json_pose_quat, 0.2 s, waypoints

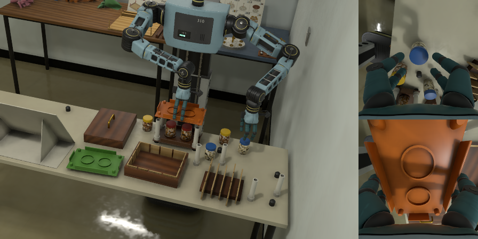R 426 38 178, 0 0 -100, 100 0 0, 112, tips 19 -77 124, 19 78 123, -19 78 123, -19 -78 124. L 417 368 115, 0 0 -100, 96 29 0, 53, tips 19 35 131, 19 -35 131, -19 -34 131, -19 35 131. Base. Camera 2051 293 1247, -82 -13 -56, -22 97 9
{"right": {"position": [0.426, 0.038, 0.178], "rotation": [0.001, 0.707, 0.708, 0.000], "gripper": 0.112, "thumb": [0.019, -0.077, 0.124], "index": [0.019, 0.078, 0.123], "middle": [-0.019, 0.078, 0.123], "ring": [-0.019, -0.078, 0.124]}, "left": {"position": [0.417, 0.368, 0.115], "rotation": [0.001, 0.595, 0.804, -0.001], "gripper": 0.053, "thumb": [0.019, 0.035, 0.131], "index": [0.019, -0.035, 0.131], "middle": [-0.019, -0.034, 0.131], "ring": [-0.019, 0.035, 0.131]}, "base": [0.000, 0.000, 0.000]}

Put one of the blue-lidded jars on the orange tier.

{"right": {"position": [0.427, 0.036, 0.160], "rotation": [-0.001, 0.708, 0.706, 0.000], "thumb": [0.019, -0.052, 0.133], "index": [0.019, 0.046, 0.134], "middle": [-0.019, 0.030, 0.134], "ring": [-0.019, -0.045, 0.134]}, "left": {"position": [0.418, 0.366, 0.067], "rotation": [0.000, 0.597, 0.802, 0.001], "gripper": 0.051, "thumb": [0.019, 0.032, 0.131], "index": [0.019, -0.032, 0.131], "middle": [-0.019, -0.032, 0.131], "ring": [-0.019, 0.033, 0.131]}, "base": [-0.001, 0.000, 0.001]}
